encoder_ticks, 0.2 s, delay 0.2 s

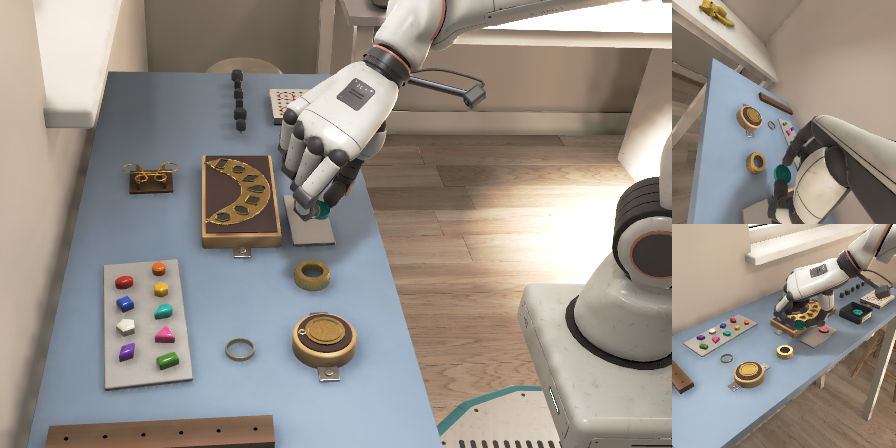R joints 22 -11 124 36 65 -126, 525 -19 80, 28 0 -96, 57 81 16, 14, tips 24 41 155, 25 88 157, 9 63 90, -15 60 81, -31 59 73. Torso joints 292. Base. Camera 596 865 684, -9 -81 -57, -100 6 8
2303,1918,3461,2458,2785,614,14,24,41,155,25,88,157,9,63,90,-15,60,81,-31,59,73,292,0,0,2048

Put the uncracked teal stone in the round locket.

2168,1853,3534,2555,2651,729,0,26,51,151,26,79,153,9,64,90,-15,61,80,-31,59,72,292,0,0,2048
